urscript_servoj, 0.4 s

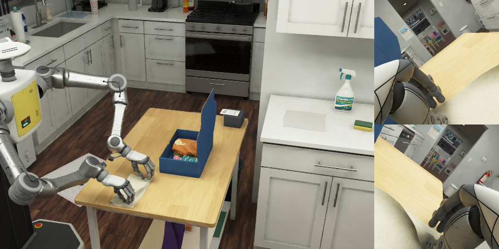R joints 47 44 -81 106 -5 -74 101, 661 -150 24, 33 -4 -94, 94 -11 33, 20, tips 16 32 134, 25 69 136, 7 69 135, -11 68 132. L joints 79 35 -119 98 3 -60 129, 691 49 25, 33 -3 -94, -94 11 -33, 20, tips 16 -33 135, 26 -69 136, 6 -69 136, -11 -69 131. Torso joints 740. Base. Camera 1273 -1701 1245, -18 87 -45, 98 21 0
servoj([0.8138, 0.7684, -1.4113, 1.8487, -0.0854, -1.2919, 1.7599]) # right
rq_move(205) # right
set_thumb([0.016, 0.032, 0.134]) # right
set_index([0.025, 0.069, 0.136]) # right
set_middle([0.007, 0.069, 0.135]) # right
set_ring([-0.011, 0.068, 0.132]) # right
servoj([1.3845, 0.6081, -2.0848, 1.7122, 0.0463, -1.0501, 2.2550]) # left
rq_move(205) # left
set_thumb([0.016, -0.033, 0.135]) # left
set_index([0.026, -0.069, 0.136]) # left
set_middle([0.006, -0.069, 0.136]) # left
set_ring([-0.011, -0.069, 0.131]) # left
set_torso([0.740])
set_base([0.000, 0.000, 0.0000])

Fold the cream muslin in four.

servoj([0.8339, 0.7589, -1.3971, 1.7982, -0.0493, -1.2524, 1.7388]) # right
rq_move(199) # right
set_thumb([0.015, 0.031, 0.134]) # right
set_index([0.025, 0.070, 0.135]) # right
set_middle([0.007, 0.070, 0.135]) # right
set_ring([-0.011, 0.070, 0.132]) # right
servoj([1.3871, 0.5984, -2.0709, 1.6614, 0.0724, -1.0015, 2.2343]) # left
rq_move(199) # left
set_thumb([0.015, -0.031, 0.135]) # left
set_index([0.025, -0.070, 0.135]) # left
set_middle([0.006, -0.070, 0.135]) # left
set_ring([-0.011, -0.070, 0.131]) # left
